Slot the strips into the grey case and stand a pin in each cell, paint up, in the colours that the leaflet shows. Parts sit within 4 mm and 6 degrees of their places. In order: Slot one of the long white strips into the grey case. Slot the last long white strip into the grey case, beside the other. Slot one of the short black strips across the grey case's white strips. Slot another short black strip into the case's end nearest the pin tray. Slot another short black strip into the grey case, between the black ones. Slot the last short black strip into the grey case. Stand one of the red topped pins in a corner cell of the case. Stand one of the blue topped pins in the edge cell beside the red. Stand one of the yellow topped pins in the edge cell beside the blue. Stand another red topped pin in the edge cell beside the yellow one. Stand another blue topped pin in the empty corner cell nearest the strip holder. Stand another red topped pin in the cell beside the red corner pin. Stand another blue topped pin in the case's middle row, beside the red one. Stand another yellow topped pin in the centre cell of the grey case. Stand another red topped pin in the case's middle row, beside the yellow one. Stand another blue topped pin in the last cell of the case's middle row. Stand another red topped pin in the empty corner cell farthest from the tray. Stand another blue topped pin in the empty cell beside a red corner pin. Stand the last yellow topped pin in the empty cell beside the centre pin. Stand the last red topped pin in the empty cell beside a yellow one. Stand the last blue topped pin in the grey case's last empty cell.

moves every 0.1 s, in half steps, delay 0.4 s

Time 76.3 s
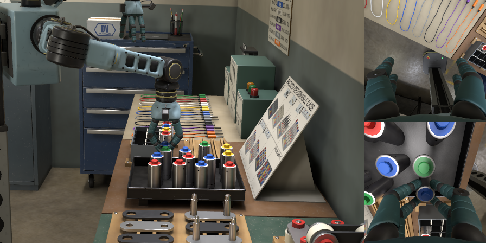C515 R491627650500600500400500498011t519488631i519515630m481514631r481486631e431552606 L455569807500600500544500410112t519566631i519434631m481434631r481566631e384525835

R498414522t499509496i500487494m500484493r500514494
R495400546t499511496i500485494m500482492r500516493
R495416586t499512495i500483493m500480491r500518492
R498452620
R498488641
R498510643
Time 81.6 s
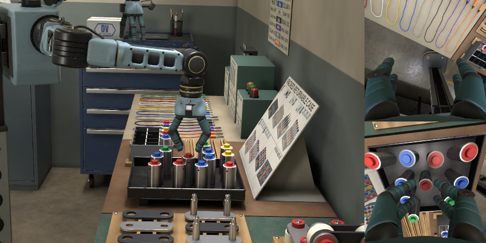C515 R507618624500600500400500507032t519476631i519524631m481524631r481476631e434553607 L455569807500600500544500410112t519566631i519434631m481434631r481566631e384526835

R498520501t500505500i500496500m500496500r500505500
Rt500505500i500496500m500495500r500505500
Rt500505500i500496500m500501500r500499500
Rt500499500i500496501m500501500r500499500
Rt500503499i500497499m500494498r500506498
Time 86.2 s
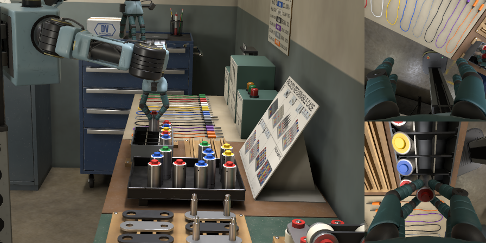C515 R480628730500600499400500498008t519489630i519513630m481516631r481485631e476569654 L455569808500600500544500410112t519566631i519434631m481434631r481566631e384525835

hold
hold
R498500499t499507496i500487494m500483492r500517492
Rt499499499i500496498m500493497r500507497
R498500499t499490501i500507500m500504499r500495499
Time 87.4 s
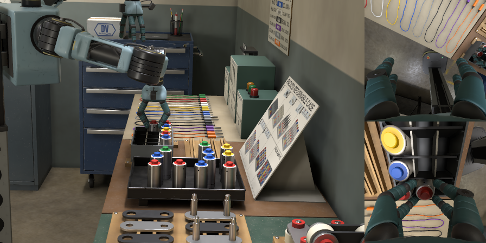C515 R479629730500600500400500498033t519475631i519524631m481524631r481476631e476569653 L455569808500600500544500410112t519566631i519434631m481434631r481566631e384525835

R508476359
R510498347
R509506342m500499500
R509510342
R509510342
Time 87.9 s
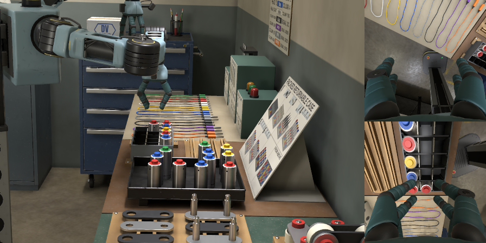C515 R481612714501600501400501498032t519476631i519524631m481525631r481475631e471562638 L454569808500600500544500410112t519566631i519434631m481434631r481566631e384526835

R508510344
R508508344e378466433
R508508344e382476449
R508508344
R506510343
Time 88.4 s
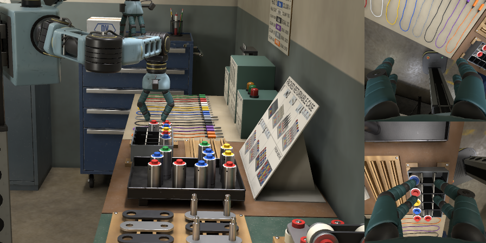C515 R483614680500600501400500498032t519476631i519524631m481524631r481476631e446555612 L455569807500600500544500410112t519566631i519434631m481434631r481566631e384526835

R506510343
R507508348
R506506366
R504506395e471500498
R502504436e482500499
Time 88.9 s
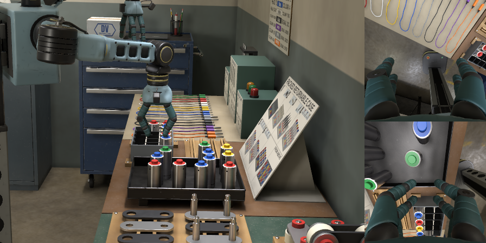C515 R485616645500600501400500498032t519476631i519524631m481524631r481476631e421550604 L455569807500600500544500410112t519566631i519434631m481434631r481566631e384525835

Re496500501
hold
hold
hold
R498524499t500505500i500495500m500495500r500505500
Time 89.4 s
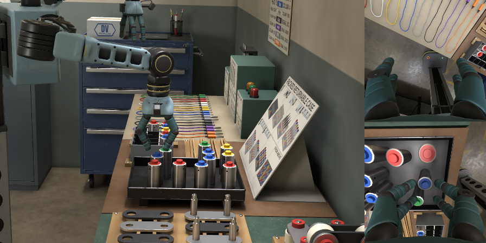C515 R486618625500600501400500498032t519476631i519524631m481524631r481476631e414548604 L455569807500600500544500410112t519566631i519434631m481434631r481566631e384526835

R498548499
R498552499t500505500m500495500r500505500
R498538501t500505500i500496500m500495500r500505500
R498520501t500505500i500496500m500495500r500505500
Rt500505500i500496500m500499500r500505500
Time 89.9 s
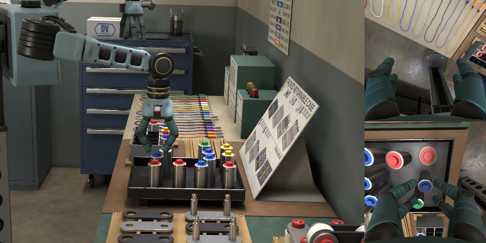C515 R486622624500600500400500498025t519480631i519521631m481521631r481479631e415548604 L454569807500600500544500410112t519566631i519434631m481434631r481566631e384526834

Ri500496500r500505500
Rt500503499i500498499m500495499r500504499
Rt500507497i500491497m500487496r500510496
Rt500511495i500484493m500481492r500516492
Rt500512494i500482492m500480491r500518491
R496494501
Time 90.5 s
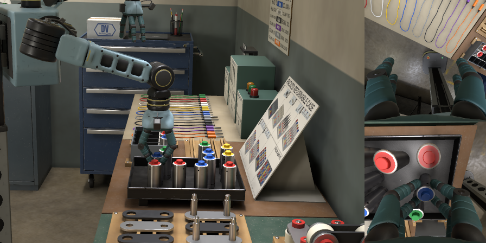C515 R486627624500600500400500498013t519487631i519516631m481516631r481486631e417548604 L455569807500600500544500410112t519566631i519434631m481434631r481566631e384526835

R498470501i500483493r500518492
R498440501t499510496e488504499
R498398501
R496364507
R493362538
R491380574e519506499
R489426616
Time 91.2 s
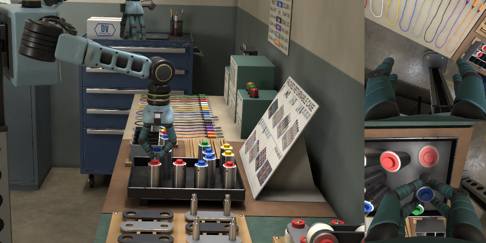C515 R487619624500600500400500498009t520489630i519514630m481515631r481486631e414548604 L455569807500600500544500410112t519566631i519434631m481434631r481566631e384525835

R488466640
R486496652
R485508656
R483514658
R482516659
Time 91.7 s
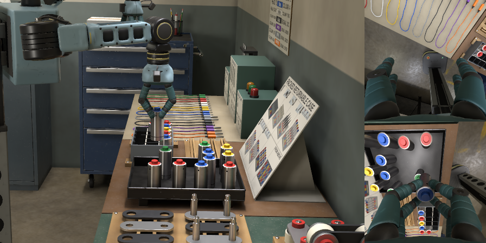C515 R485598641500600499400500498009t520489630i519514630m481515631r481486631e419548604 L455569807500600500544500410112t519566631i519434631m481434631r481566631e384525835

R482516659
R482514659
R482514659
R482516659
R483524658e608540621
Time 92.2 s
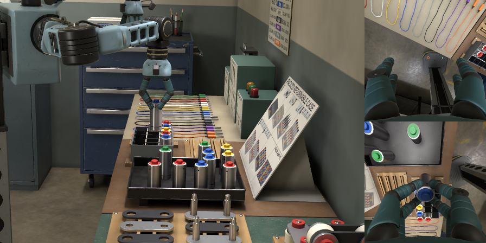C515 R483602675500600499400500498009t520489630i519514630m481515631r481486631e443552611 L455569807500600500544500410112t519566631i519434631m481434631r481566631e384525835

R483534649
R485546614
R488552578
R491540539
hold
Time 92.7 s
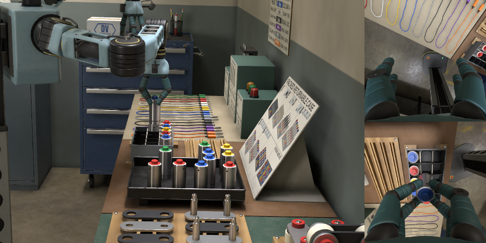C515 R481607709500600499400500498009t520489630i519514630m481515631r481486631e469562635 L455569807500600500544500410112t519566631i519434631m481434631r481566631e384525835

hold
hold
R498496501
hold
hold
